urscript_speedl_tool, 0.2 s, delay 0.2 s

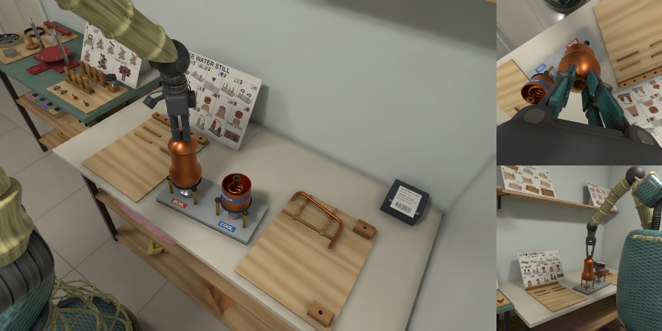R -166 611 709, -1 100 0, -20 0 98, 22. Base. Camera 913, 4 72 69, 100 -5 0

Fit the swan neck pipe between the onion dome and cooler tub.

speedl(in_tool([0.001, 0.004, -0.001, 0.00, 0.00, 0.00]), a=5)
rq_move(176)
set_base([0.000, 0.000, 0.00])
